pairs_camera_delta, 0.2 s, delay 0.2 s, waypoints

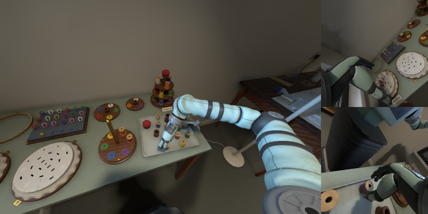R 31 170 499, -9 70 71, -65 50 -57, 39, tips 13 14 104, 20 65 106, 5 65 105. L -502 113 80, -8 71 70, 33 69 -65, 81, tips 13 10 103, 18 -89 104, 3 -90 105. Base. Head -20 31. Camera 519, 9 -70 -71

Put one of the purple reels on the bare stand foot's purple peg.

R: position x=-2 y=+13 z=+13 rotation rx=-0.2 ry=-0.8 rz=-0.5 grip=-15 thumb thumb_x=+0 thumb_y=+7 thumb_z=+0 index index_x=+0 index_y=-10 index_z=+0 middle middle_x=+0 middle_y=-7 middle_z=+0 | L: position x=+0 y=+0 z=+0 rotation rx=+0.2 ry=-0.1 rz=+0.0 | base forward=+0 left=-1 turn_left=+0.0 | head pan=+0.4 tilt=+0.0
